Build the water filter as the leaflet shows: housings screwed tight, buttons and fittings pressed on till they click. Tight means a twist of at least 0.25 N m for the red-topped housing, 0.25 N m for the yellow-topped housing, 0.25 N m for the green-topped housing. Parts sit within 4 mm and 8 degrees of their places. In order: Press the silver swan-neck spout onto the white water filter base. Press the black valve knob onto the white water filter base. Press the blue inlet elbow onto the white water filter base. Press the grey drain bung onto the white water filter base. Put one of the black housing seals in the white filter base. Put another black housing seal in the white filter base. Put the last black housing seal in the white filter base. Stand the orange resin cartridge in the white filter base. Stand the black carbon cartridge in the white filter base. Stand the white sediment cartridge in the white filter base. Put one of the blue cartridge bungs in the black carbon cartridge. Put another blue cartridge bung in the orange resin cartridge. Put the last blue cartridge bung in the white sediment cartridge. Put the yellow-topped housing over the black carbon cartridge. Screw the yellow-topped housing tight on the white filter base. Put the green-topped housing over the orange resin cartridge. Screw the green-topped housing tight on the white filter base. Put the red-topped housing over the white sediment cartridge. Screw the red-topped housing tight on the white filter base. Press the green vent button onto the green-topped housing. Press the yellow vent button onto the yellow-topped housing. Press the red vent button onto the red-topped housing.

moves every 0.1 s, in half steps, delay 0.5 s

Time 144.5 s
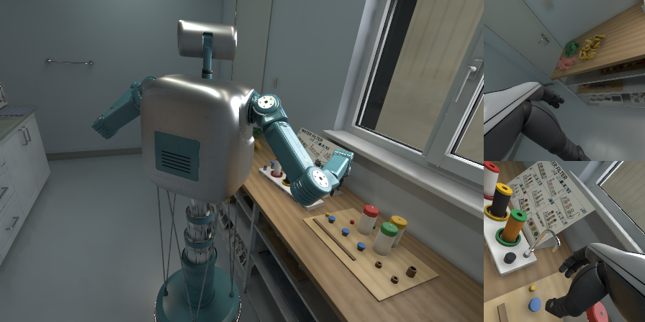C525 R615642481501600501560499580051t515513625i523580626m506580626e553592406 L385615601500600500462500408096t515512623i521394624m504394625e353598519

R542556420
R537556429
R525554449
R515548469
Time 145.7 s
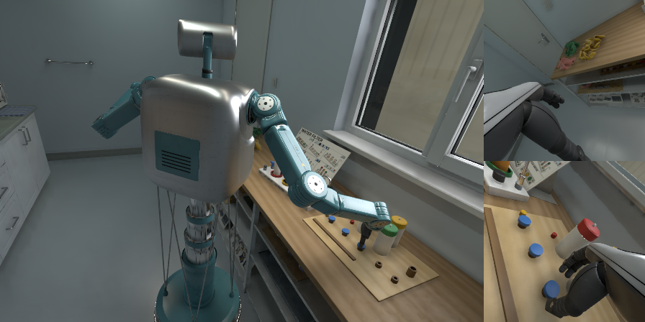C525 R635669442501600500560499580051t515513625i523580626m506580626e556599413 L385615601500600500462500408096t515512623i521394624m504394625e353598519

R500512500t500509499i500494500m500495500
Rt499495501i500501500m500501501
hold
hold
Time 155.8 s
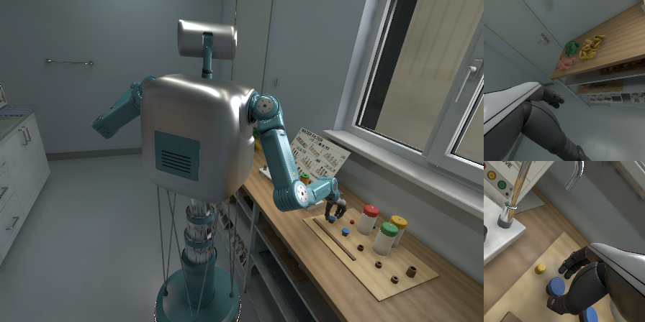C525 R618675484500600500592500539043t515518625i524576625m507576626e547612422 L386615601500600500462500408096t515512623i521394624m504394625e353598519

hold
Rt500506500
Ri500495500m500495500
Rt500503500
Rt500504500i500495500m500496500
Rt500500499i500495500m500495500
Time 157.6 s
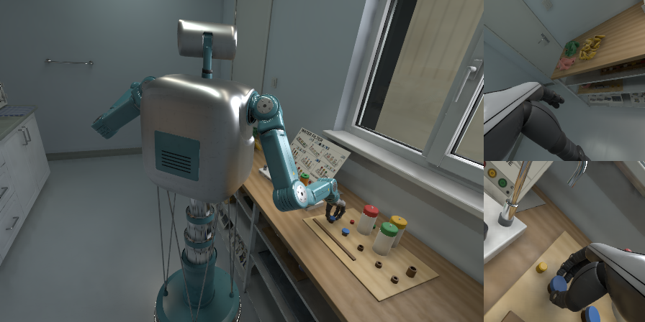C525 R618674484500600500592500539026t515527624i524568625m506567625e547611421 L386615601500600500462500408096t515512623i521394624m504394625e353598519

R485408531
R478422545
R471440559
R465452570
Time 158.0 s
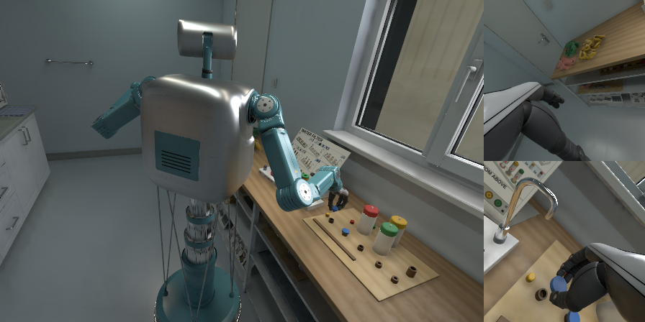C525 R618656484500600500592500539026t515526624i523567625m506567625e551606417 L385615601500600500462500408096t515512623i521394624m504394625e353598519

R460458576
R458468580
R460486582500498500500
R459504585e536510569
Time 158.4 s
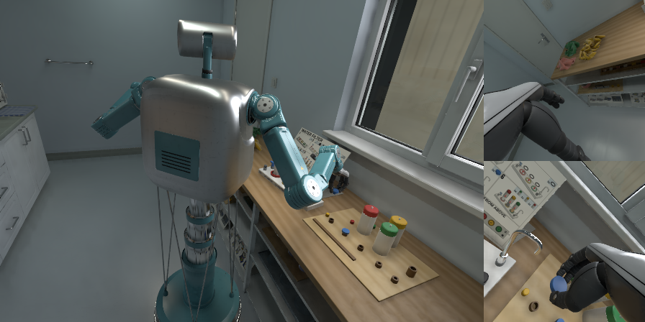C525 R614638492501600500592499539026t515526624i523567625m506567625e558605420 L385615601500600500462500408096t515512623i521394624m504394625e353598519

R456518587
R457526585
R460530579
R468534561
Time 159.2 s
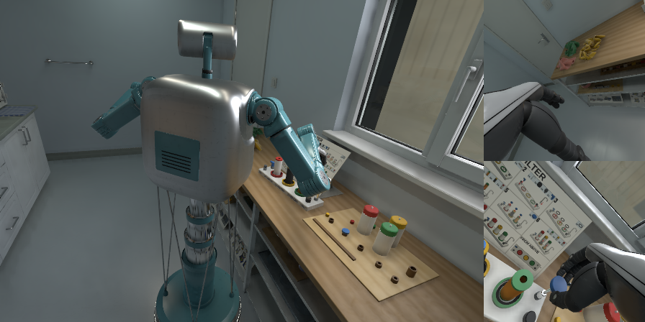C525 R596635527501600500592500539026t515526624i523567625m506567625e570611450 L386615601500600500462500408096t515512623i521394624m504394625e353598519

hold
hold
R500506500501500502500t499510498m500496499
R501514502503500503500
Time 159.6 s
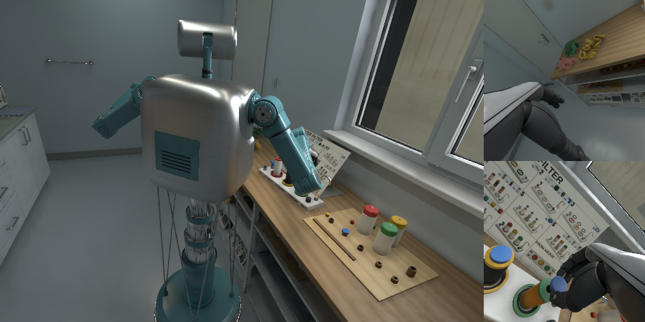C525 R593641534500600500592500539026t515526624i523567625m506567625e568614454 L385615601500600500462500408096t515512623i521394624m504394625e353598519

R501518502
R500518500
R500516500
R500512500
hold
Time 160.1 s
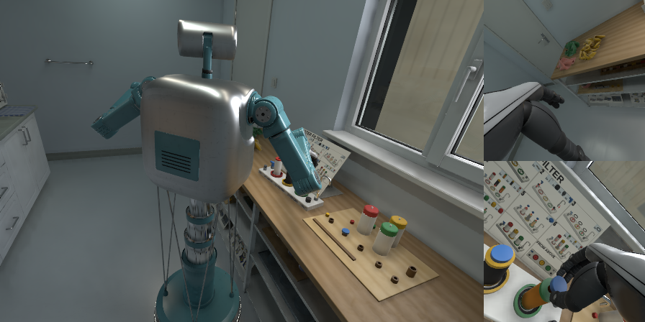C525 R593642534500600501592500540026t515526624i523567625m506567625e567614453 L385615601500600500462500408096t515512623i521394624m504394625e353598519

hold
hold
Rt500505499i500497499m500497499
Rt501500500i500499500m500499500
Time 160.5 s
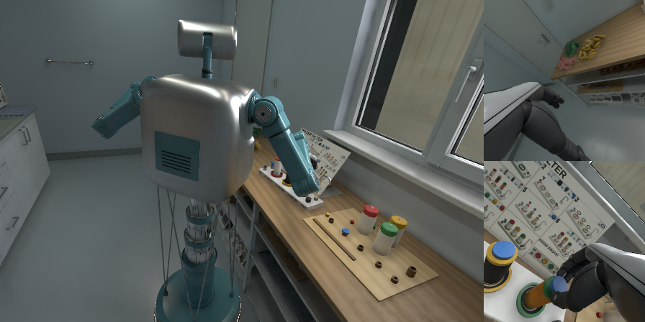C525 R593646534499600501592501539026t514526624i523567625m506567625e566615452 L385615601500600500462500408096t515512623i521394624m504394625e353598519

Rt500499500i500501500m500501500
R500500500500502500500t500499500i500502500m500502500
Rt500498500i500503500m500503500
R500496500t500498500i500503500m500503500
R502476499t500494500i500507500m500507500
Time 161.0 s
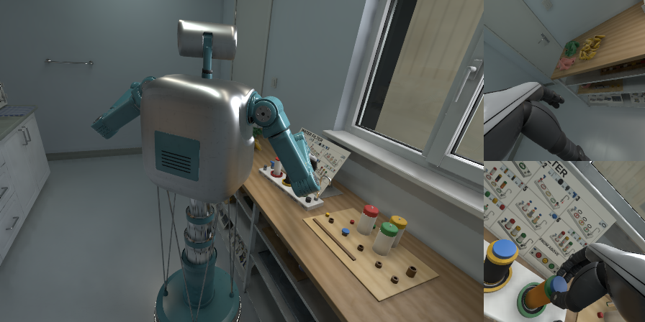C525 R593646534499600501592501539027t514525624i524567625m506567625e566615452 L385615601500600500462500408096t515512623i521394624m504394625e353598519

R505454496
R510438487500502500500t501496500i500504500
R516432476500506500500
R530442461498512501500e525478486
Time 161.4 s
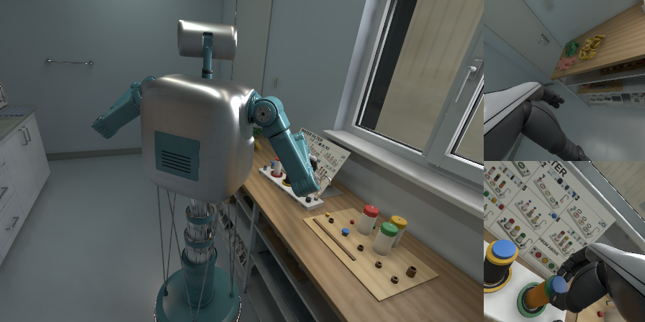C525 R593646534499600501592501539032t514523624i524570626m506570626e566615452 L385615601500600500462500408096t515512623i521394624m504394625e353598519

R541462446498516501500
R552488429500520500500
R559506418499524498500
R563516414497528500500
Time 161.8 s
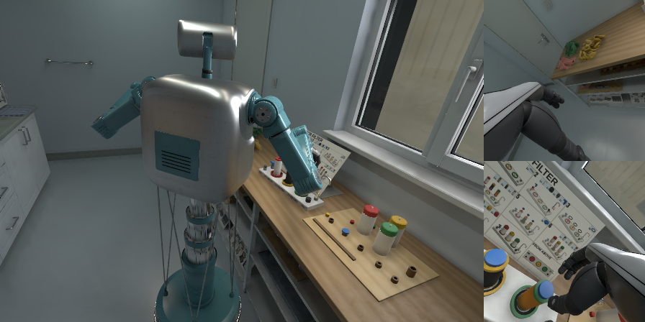C525 R595634531499600502593500537042t515518624i524576626m506576626e570613453 L385615601500600500462500408096t515512623i521394624m504394625e353598519

R562520415499528498500
R553524423499524498500
R539530429499522498500
R530544427499522498500
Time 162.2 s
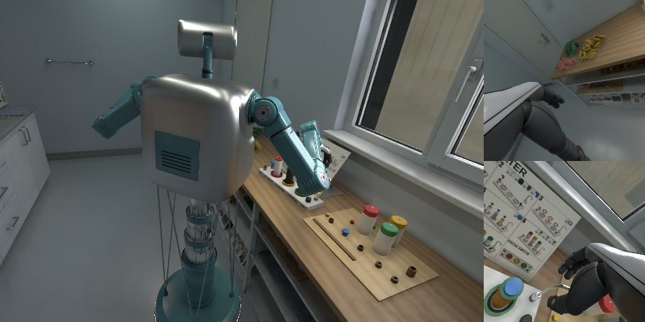C525 R605630517499600501597501523042t515518624i524576626m506576626e571609443 L386615601500600500462500408096t515512623i521394624m504394625e353598519

R525558418499522498500
R522566415500522500500
R522566415500522500500e456502464
R521566416499522498500e461500470
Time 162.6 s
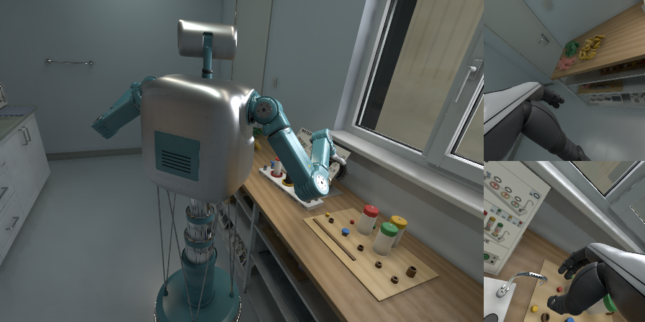C525 R617635500499600501600501505042t515518624i524576626m506576626e565609434 L385615601500600500462500408096t515512623i521394624m504394625e353598519

R520568419499522498500e465502477
R518570426499520498500
R518568435499516498500
R511562454500510500500
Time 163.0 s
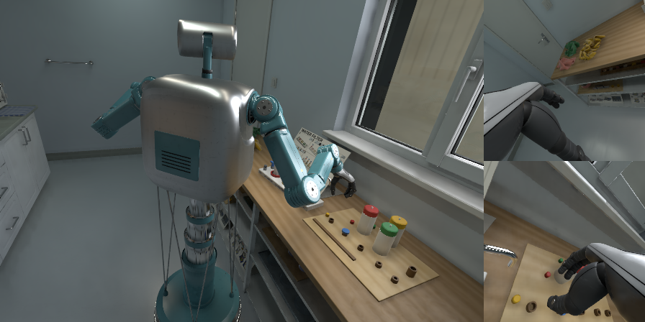C525 R622648482499600501599501488042t515518624i524576626m506576626e555610425 L385615601500600500462500408096t515512623i521394624m504394625e353598519

R506550474500506500500
R502530490
hold
hold
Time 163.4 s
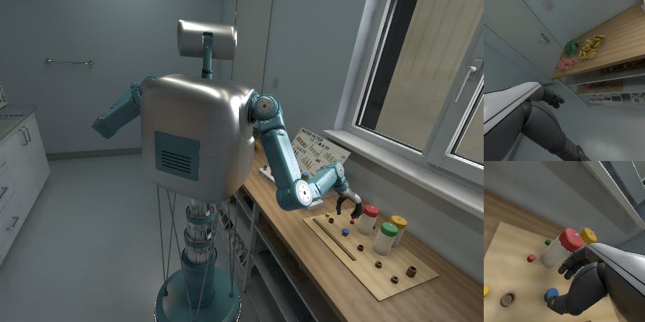C525 R626663466500600500597500474042t515518624i524576626m506576626e548611422 L385615601500600500462500408096t515512623i521394624m504394625e353598519

hold
R500514500499502498500
R502528499
R500530500
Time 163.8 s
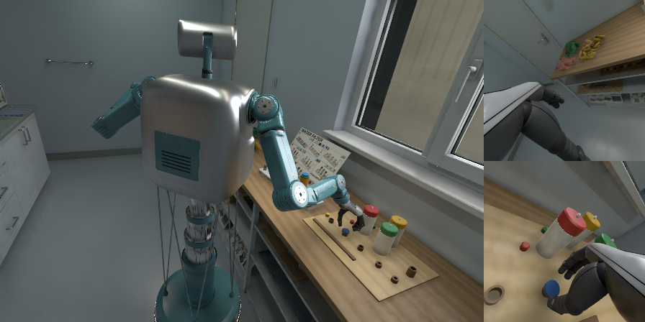C525 R627670463500600501596501472042t515518624i524576626m506576626e547612423 L385615601500600500462500408096t515512623i521394624m504394625e353598519

R500522500
R500512500
hold
hold
Rt500504500i500497500m500497500
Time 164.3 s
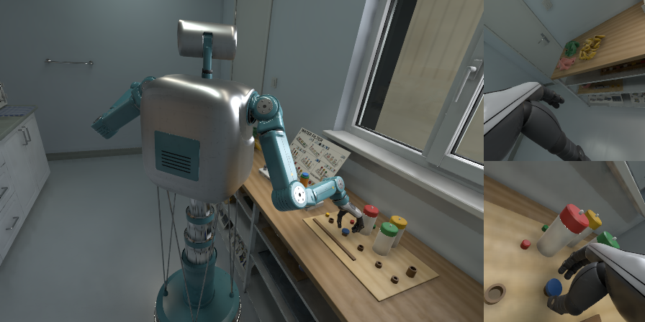C525 R627674463500600500596500471042t515518624i524576626m506576626e546614425 L385615601500600500462500408096t515512623i521394624m504394625e353598519

Rt500506500i500495500m500495500
Rt500506500i500495500m500495500
Rt500505500i500495500m500495500
Rt500504500i500495500m500495500
Rt500504500i500495500m500495500
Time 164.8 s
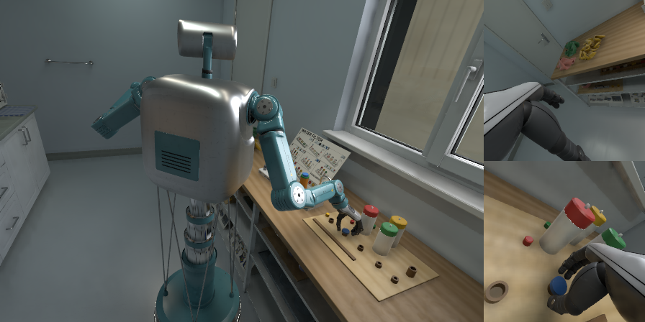C525 R627676463500600500596500471041t515519624i524575626m506575625e546614425 L385615601500600500462500408096t515512623i521394624m504394625e353598519

Rt500499500i500494500m500495500
Rt500503499i500498499m500499499
Rt501508498i500498499m500498499
Rt501514497i499498499m500497498
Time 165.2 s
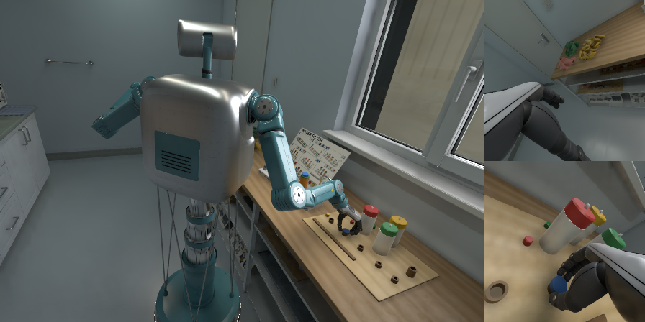C525 R627676463500600500596500471029t515525625i524569626m506569626e546614425 L385615601500600500462500408096t515512623i521394624m504394625e353598519

Rt501512497i499496499
Ri499494499m500495499
R500496500
R500476500m500495498
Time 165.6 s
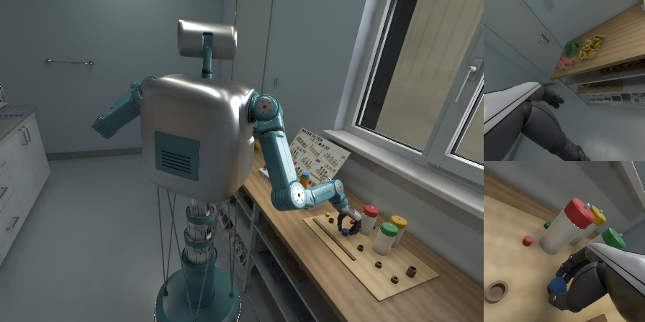C525 R627676463500600500596500471027t515525624i524567625m506567625e546614425 L385615601500600500462500408096t515512623i521394624m504394625e353598519

R498450501
R497426505498498501500e512480477
R495410510498496501500e519476476
R490402522500492500500e520476480
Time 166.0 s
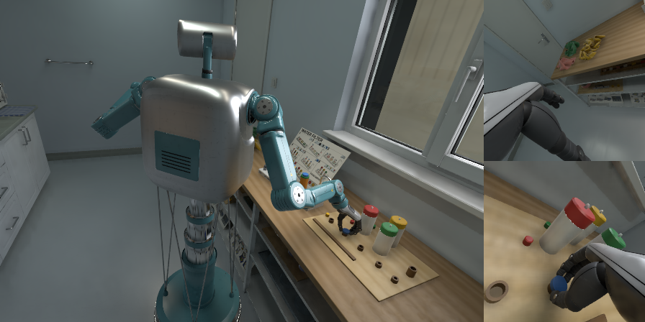C525 R627676463500600500596500471025t515527624i524567626m506567626e546614425 L385615601500600500462500408096t515512623i521394624m504394625e353598519

R483400536500488500500
R473408552500480500500
R467422566498474501500
R460442579498470501500
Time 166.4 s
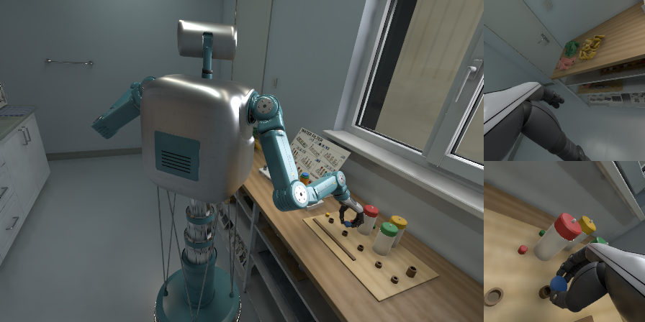C525 R626661464500600500596500472025t515527624i524567626m506567625e548611421 L385615601500600500462500408096t515512623i521394624m504394625e353598519

R456458590500468500500e540492519
R450472595501466502500
R450482598501464502500
R450488598500462503500
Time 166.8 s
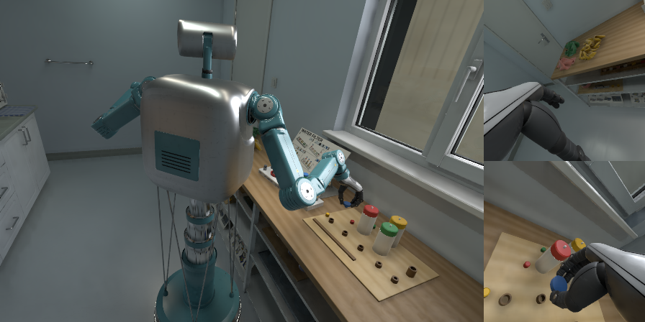C525 R621642474501600499599499486025t515527624i524567626m506567625e553607420 L385615601500600500462500408096t515512623i521394624m504394625e353598519

R450490598501462502500
R450490598501462502500
R449490597501462502500
R450494595501462502500e536500561
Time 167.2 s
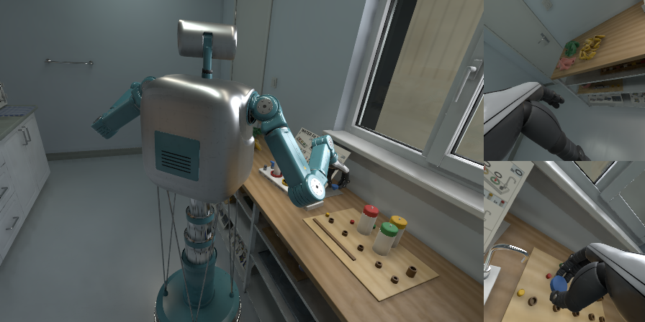C525 R610635494501600499599499511025t515527624i524567626m506567625e561606425 L385615601500600500462500408096t515512623i521394624m504394625e353598519

R450498595501462502500
R451502597501460502500
R450506598501460502500
R448508600501462502500
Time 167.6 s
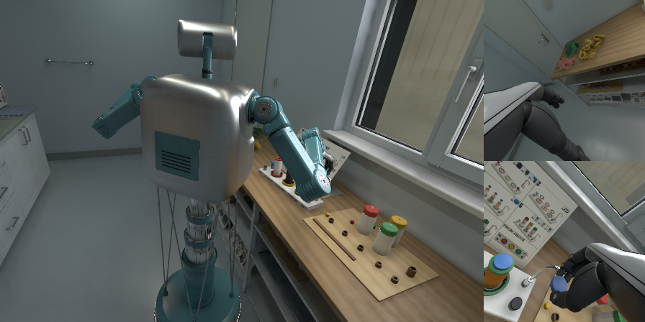C525 R600633515500600499592500538025t515527624i524567626m506567625e569607437 L385615601500600500462500408096t515512623i521394624m504394625e353598519

R448508600503462500500
R448508600503462500500
R448510600501462502500
R447510601501462502500
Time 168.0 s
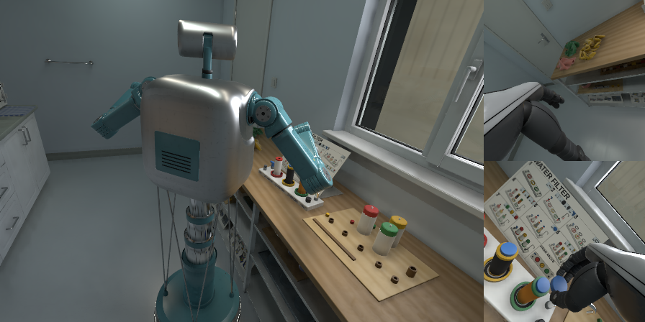C525 R589633536500600499578501563025t515527624i524567626m506567625e574608451 L386615601500600500462500408096t515512623i521394624m504394625e353598519

R448512600501464502500
R452516594501466502500
R455520586501468502500
R467526563503476500500
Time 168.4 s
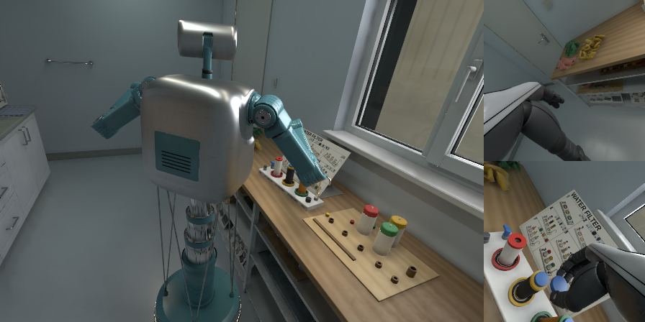C525 R578635557501600499558501582025t515527624i524567626m506567625e573611469 L385615601500600500462500408096t515512623i521394624m504394625e353598519

R480530538503486500500
R490520516501494502500
R497506505501498502500
hold
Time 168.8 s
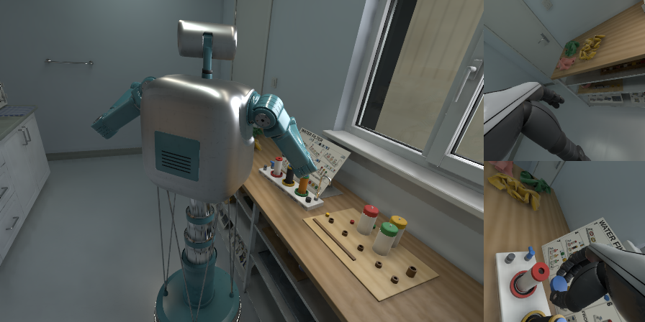C525 R568638576501600498535501594025t515527624i524567626m506567625e570610485 L385615601500600500462500408096t515512623i521394624m504394625e353598519

hold
R500506500507500505500
R502510499509500508500
R502516499507500505500
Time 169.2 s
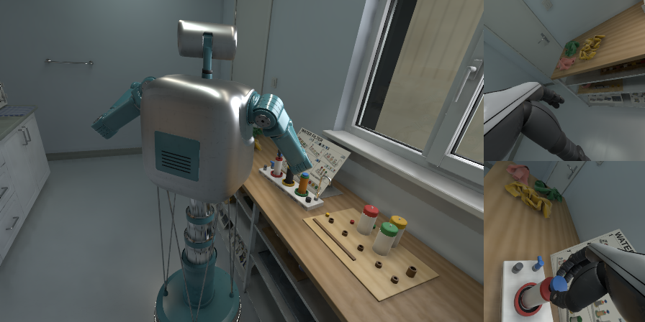C525 R565642581500600499529501596025t515527624i524567626m506567625e567611488 L386615601500600500462500408096t515512623i521394624m504394625e353598519

R500516500
R500514500
R500512500
hold
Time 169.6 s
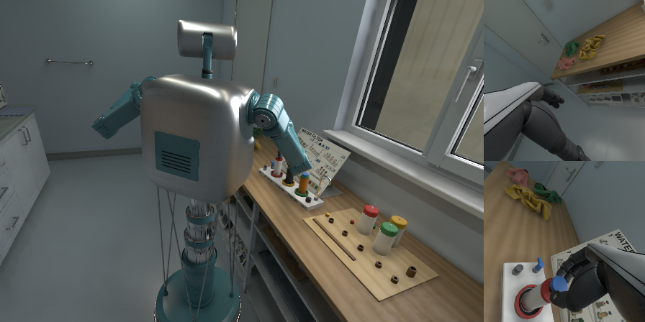C525 R565643582497600503529498596025t515527624i524567626m506567625e567611486 L385615601500600500462500408096t515512623i521394624m504394625e353598519

hold
hold
Rt500505499i500497499m500498499
Rt501500500i500499500m500499500
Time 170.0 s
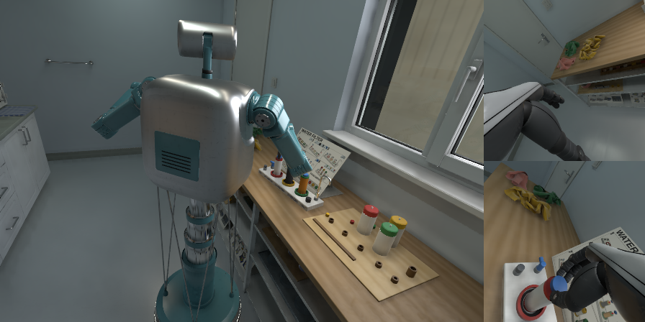C525 R565646582497600504529497596025t515527624i524567626m506567625e567612485 L385615601500600500462500408096t515512623i521394624m504394625e353598519

Rt500499500i500501500m500501500
R500500500500502500500t500499500i500502500m500502500
Rt500498500i500503500m500503500
R502498499t500497500i500503500m500503500
R505486493t500492500i500509500m500508500
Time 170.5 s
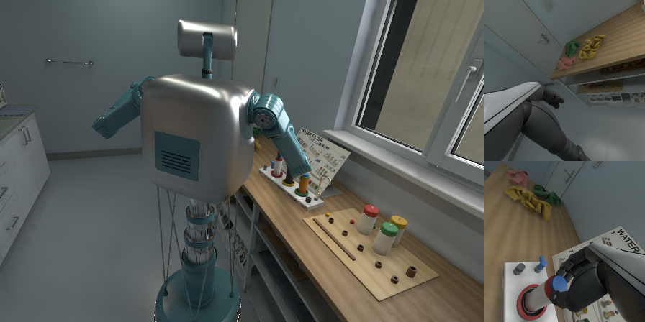C525 R565646582497600504529497596026t515526624i524567626m506567625e567612485 L385615601500600500462500408096t515512623i521394624m504394625e353598519

R513472484500502500500t500487500i500513500m500513500
R531468466500510500500t500483500i500516499m500517500
R550472444498518501500t500486500i500513499m500513500
R562478428498522501500
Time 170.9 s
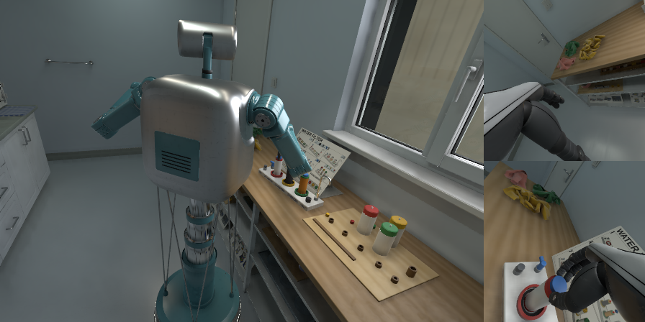C525 R565646581497600504530497595031t516524624i524570626m506570625e567612485 L385615601500600500462500408096t515512623i521394624m504394625e353598519

R566480420499524498500
R569484417499526498500
R572486418497526500500
R572488418497526500500
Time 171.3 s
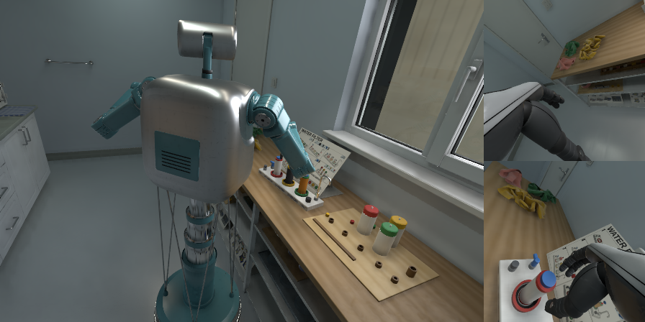C525 R572640574497600504536497593064t515507624i524587625m506587625e571611479 L385615601500600500462500408096t515512623i521394624m504394625e353598519

R572488418499526498500
R572488418499526498500
R570488416497526500500
R570490416497528500500
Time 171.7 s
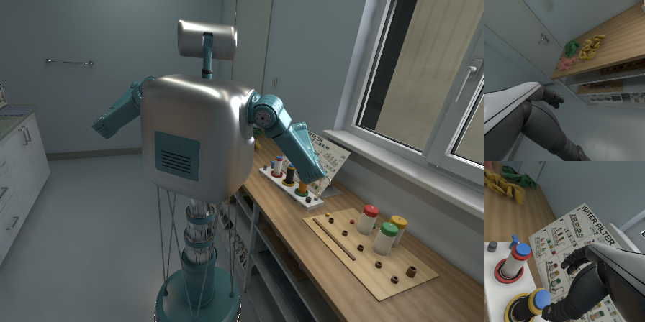C525 R586636557498600504553498585071t515504624i524590625m506589625e576608464 L385615601500600500462500408096t515512623i521394624m504394625e353598519

R572490418497528500500
R572488418497528500500
R572490418499528498500
R572496418499528498500
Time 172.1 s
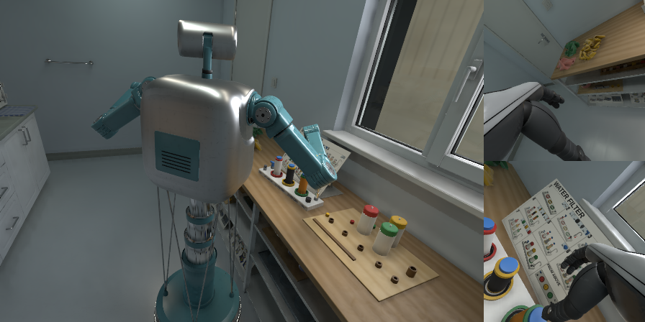C525 R602634539499600503568498573071t515504624i524590625m506589625e579603448 L385615601500600500462500408096t515512623i521394624m504394625e353598519

R570502416497528500500
R572508415497528500500e485492468
R570510416497526500500
R572508418499526498500
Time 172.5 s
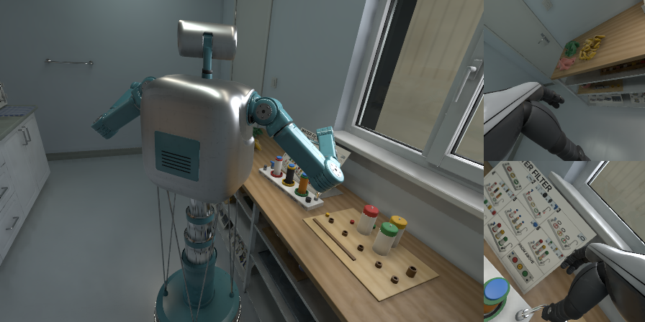C525 R617631521500600503582498557071t515504624i524590625m506589625e578599436 L385615601500600500462500408096t515512623i521394624m504394625e353598519

R572508418499526498500
R572508418497526500500
R572508418497528500500
R570508416497528500500
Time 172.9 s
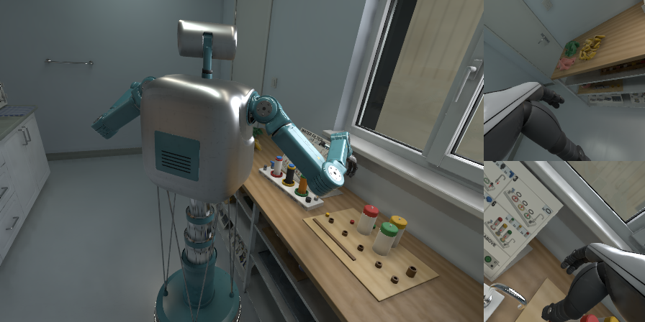C525 R632632503500600502592499540071t515504624i524590625m506589625e574598429 L385615601500600500462500408096t515512623i521394624m504394625e353598519

R570508416499526498500
R572510418499526498500e514484501
R572512418499526498500e521480506
R568514423499524498500
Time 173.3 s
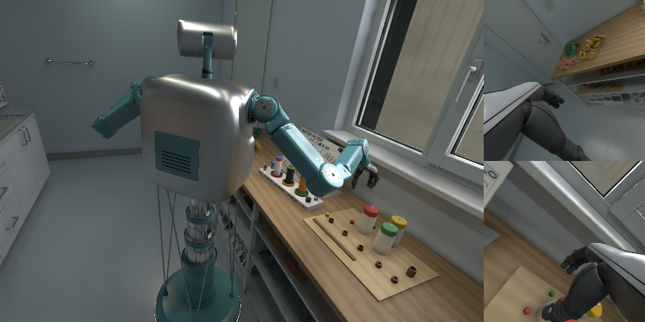C525 R648634485500600501598500521071t515504624i524590625m506589625e573597427 L385615601500600500462500408096t515512623i521394624m504394625e353598519

R561518432499522498500
R544526449497518500500
R528528468497510500500
R514518485499504498500
